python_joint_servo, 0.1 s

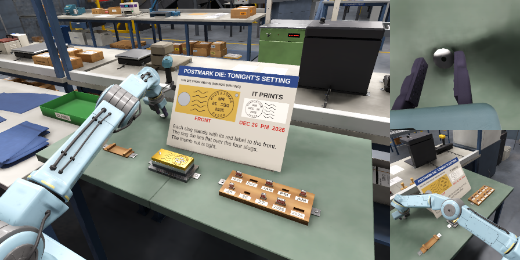R joints -4 71 40 40 -74 73 -158, 813 178 28, 36 -6 -93, -14 -99 1, 38. Torso joints 507. Base. Camera -10 -473 542, 74 45 -51, 49 -87 -6
arm.servo_j([-0.071, 1.233, 0.702, 0.697, -1.283, 1.266, -2.754])
arm.gripper.move(0.038)
torso.move(0.507)
base.move(0.000, 0.000, 0.000)

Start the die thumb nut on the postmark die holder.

arm.servo_j([-0.073, 1.244, 0.699, 0.701, -1.283, 1.249, -2.741])
